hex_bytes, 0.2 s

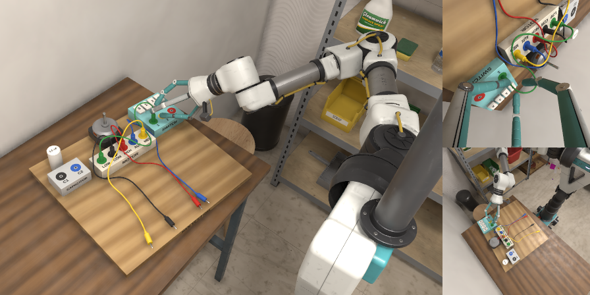R -69 867 908, -71 68 17, -66 -73 18, 27, tips 0 -20 199, 17 10 199, -17 10 200. Camera 1807, 10 74 67, 99 -13 0

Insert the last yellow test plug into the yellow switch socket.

9AD8097189F77E7958DA0800800800800800800800800800
